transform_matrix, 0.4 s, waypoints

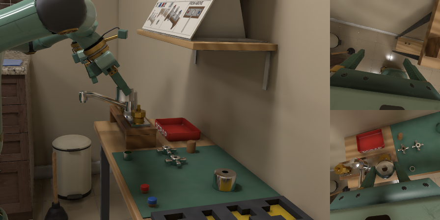R 508 -153 169, 58 0 -82, 1 -100 0, 51. L 473 308 120, 34 0 -94, 0 -100 0, 110. Base. Camera 298 -1183 385, 30 92 -25, 95 -30 4
right matrix: 0.816 0.006 0.578 0.508 0.007 -1.000 -0.001 -0.153 0.578 0.005 -0.816 0.169; gripper: 0.051
left matrix: 0.940 -0.004 0.342 0.473 -0.003 -1.000 -0.002 0.308 0.342 0.001 -0.940 0.120; gripper: 0.110
base: 0.000 0.000 0.000

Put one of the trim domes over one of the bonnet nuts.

right matrix: 0.821 0.004 0.571 0.503 0.004 -1.000 0.002 -0.014 0.571 0.001 -0.821 0.186; gripper: 0.041
left matrix: 0.940 -0.004 0.342 0.473 -0.003 -1.000 -0.004 0.308 0.342 0.002 -0.940 0.120
